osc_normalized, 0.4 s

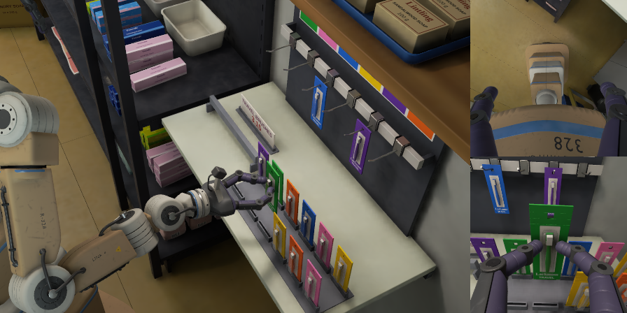R 292 -630 190, 80 -57 -18, -58 -81 0, 15, tips 0 -16 146, 0 17 147. L 283 -26 437, 0 0 -100, 0 -100 0, 126, tips 0 75 146, 0 -74 147. Base. Camera -442 -917 1124, 61 30 -73, 45 -89 1

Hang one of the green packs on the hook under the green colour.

[0.262, 0.096, 0.396, 0.000, 0.000, 0.000, 0.99, 0.000, 0.000, 0.000, 0.000, 0.000, 0.000, 0.000, 0.000, 0.000, 0.000, 0.000, 0.000, -1.00, 0.000, 0.000, 0.000, 0.000, 0.000, 0.000, 0.000, 0.000, 0.000]
